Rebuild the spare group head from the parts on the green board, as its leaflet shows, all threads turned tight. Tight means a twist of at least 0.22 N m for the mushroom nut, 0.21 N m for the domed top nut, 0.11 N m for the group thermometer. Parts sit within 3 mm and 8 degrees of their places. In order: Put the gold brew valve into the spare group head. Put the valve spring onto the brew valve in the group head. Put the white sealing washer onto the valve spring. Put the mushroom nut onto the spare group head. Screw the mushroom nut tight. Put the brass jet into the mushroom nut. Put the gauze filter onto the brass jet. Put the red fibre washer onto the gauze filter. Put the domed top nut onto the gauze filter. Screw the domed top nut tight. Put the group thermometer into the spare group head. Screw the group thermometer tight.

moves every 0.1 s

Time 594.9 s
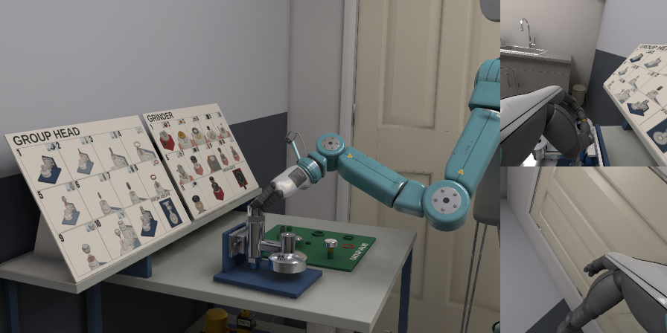C511 R700535737406501534531468589096t515488623i521606624m504606625e771564640 L504585554425564516521500598000t518464606i519446608m507456565e604579536

Lt501498499i500502499
Lt500499500i500501500
Lt500501500i500499500
Lt500502500i500498500
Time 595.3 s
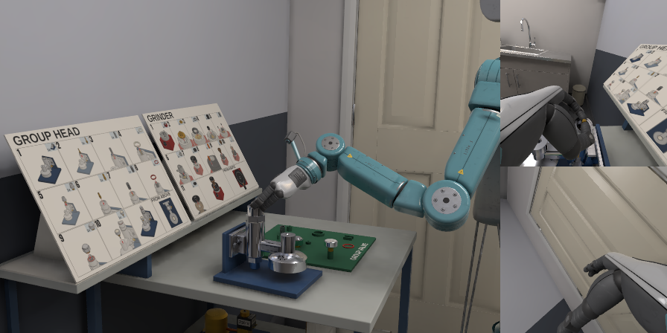C511 R700535737406501534531468589096t515488623i521606624m504606625e771564640 L504585554425564516521500598000t518465606i519445608m507456565e604579536

Lt500503500i500497500
Lt500503500i500497500
Lt500507502i499492500m500500504
Lt500506501m500500506
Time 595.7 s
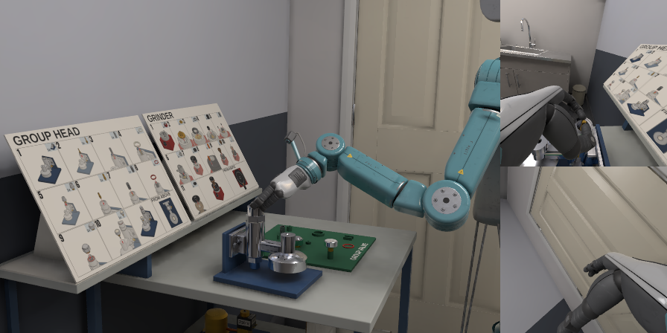C511 R700535737406501534531468589096t515488623i521606624m504606625e771564640 L504585554425564516521500598006t518469606i519440608m507457567e604579536

Lt500506502m500500506
Lt500505500i499497500m500500505
Lt500505501i499498500m500500504
Lt500505501i499498500
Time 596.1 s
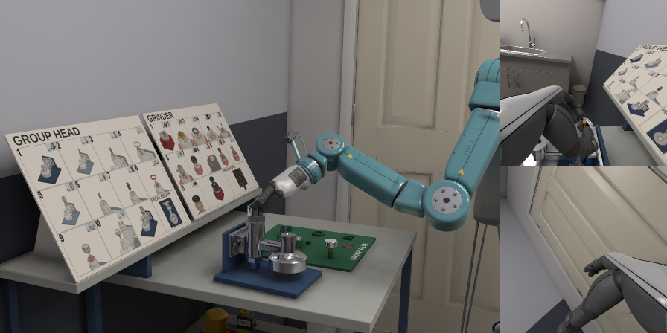C511 R700535737406501534531468589096t515488623i521606624m504606625e771564640 L504585554425564516521500598012t518473606i518435608m507457573e604579536

Lt500501500i499500500
Lt500497499i501503499m500500499
Lt500495498i501505498m500500497
L502495500i501503499m500500498
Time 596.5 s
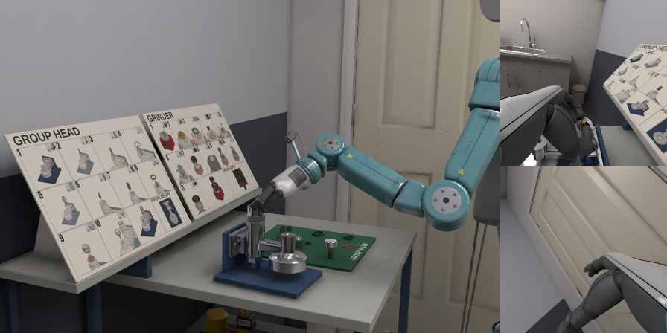C511 R700535737406501534531468589096t515488623i521606624m504606625e771564640 L504585554425564516521500598009t518471605i518438606m507457572e604579536

L505485499t499500500i500499500
L509478503500504500500t500503501i499495501m500500502e499496491
L513477511500511500500i499494501m500500503
L516487521500518500500
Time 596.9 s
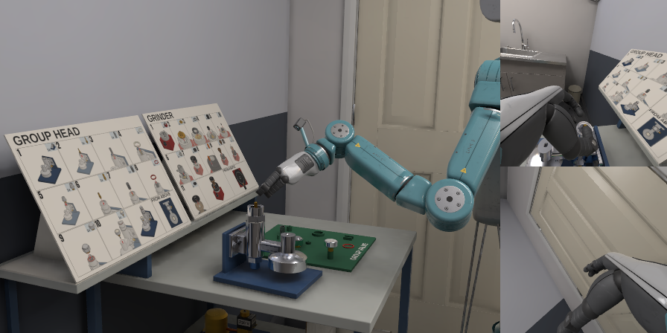C511 R700535737406501534531468589096t515488623i521606624m504606625e771564640 L508576557427564524532500595013t518473606i518434607m507457574e605578533

L519502533500524500500
L520515541500527500500e521501483
L518523544500526500500e518500484
L516528544501525500500e514499488
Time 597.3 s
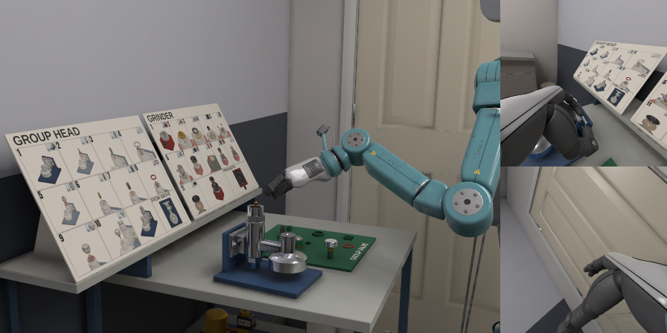C511 R700535737406501534531468589096t515488623i521606624m504606625e771564640 L517583575441565549564500577014t518473606i517432607m507457575e612578527

L514530543501524500500e511500491
L513532543500523500500e506499494
L512533543500523500500
L511534543500522500500
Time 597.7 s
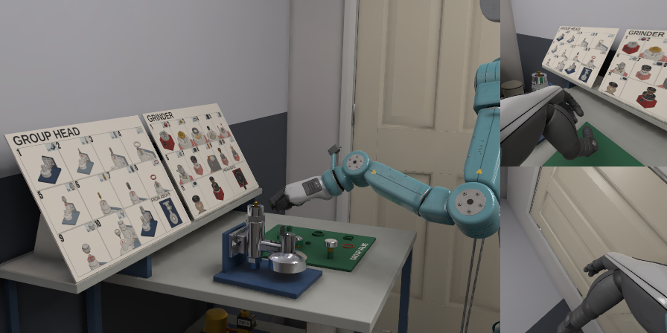C511 R700535737406501534531468589096t515488623i521606624m504606625e771564640 L523597594461565565586500551014t518473606i517432607m507457575e615578524

L509535543501521500500
L507534542501520500500
L504532541500519500500
L501527535500515500500
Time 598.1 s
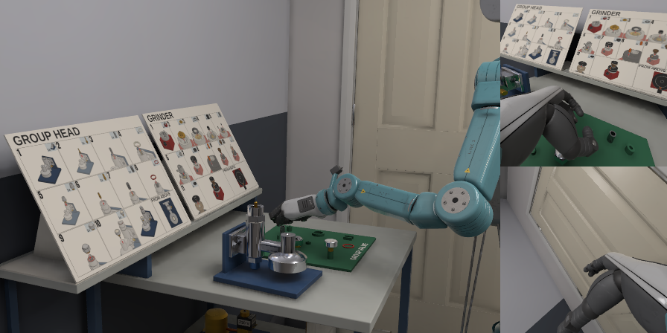C511 R700535737406501534531468589096t515488623i521606624m504606625e771564640 L527611612480564574597500525014t518473606i517432607m507457575e611578528

L499519526500510500500
L498511515
L499504506
L499501502
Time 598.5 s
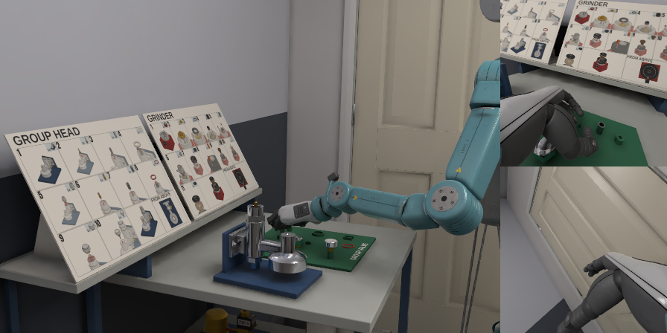C511 R700535737406501534531468589096t515488623i521606624m504606625e771564640 L527615618485564575598500519014t518473606i517432607m507457575e607579533

hold
hold
L499505507
L497508514
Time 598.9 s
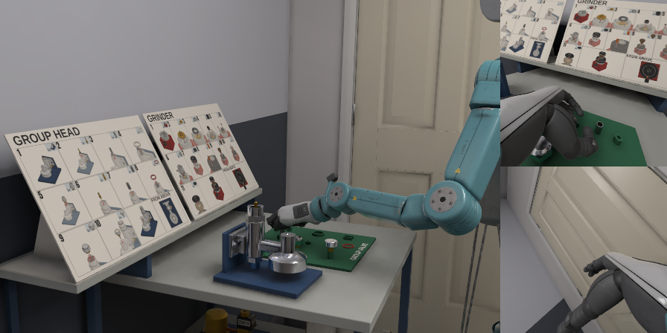C511 R700535737406501534531468589096t515488623i521606624m504606625e771564640 L527616620485564575598500520014t518473606i517432607m507457575e607579534

L496510516
L496509515e494502514
L497508513500501500500e494501512
L497506511t500498500i500502500
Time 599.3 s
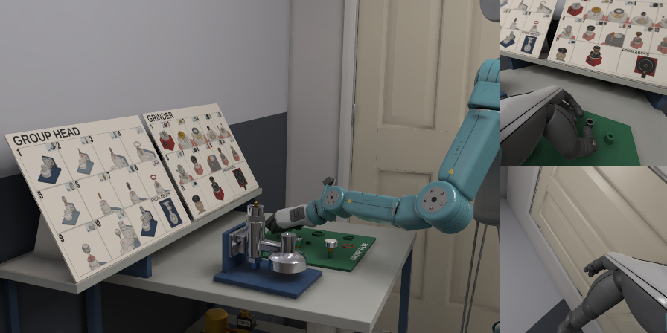C511 R700535737406501534531468589096t515488623i521606624m504606625e771564640 L525620626486564575598500519014t518473606i517432607m507457575e605581540

L498505509t500495500i500504500
L498504508i500504500
Li501505500
Li501505500
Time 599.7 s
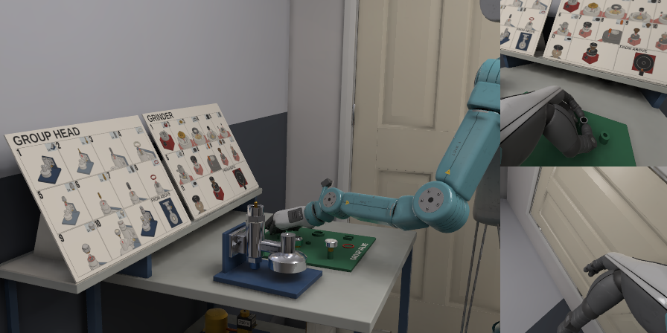C511 R700535738406501534531468589096t515488623i521606624m504606625e771564640 L524621629486564575598500519006t518468606i518438607m507457575e605581544

L500500500t500499500
Lt500498500i500505500
Lt500497500i500504500
Lt500499500i499500500
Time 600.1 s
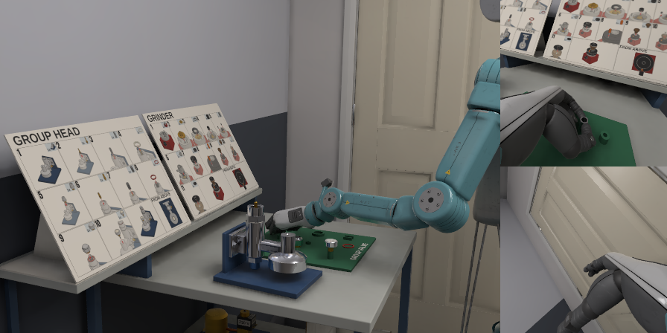C511 R700535737406501534531468589096t515488623i521606624m504606625e771564640 L524621629486564575598500519003t518467607i518442608m507457575e605581544

Lt500499499i500501499m500500499
Lt500498498i500503498m500500497
hold
L500493499t500497499i500504499m500500497
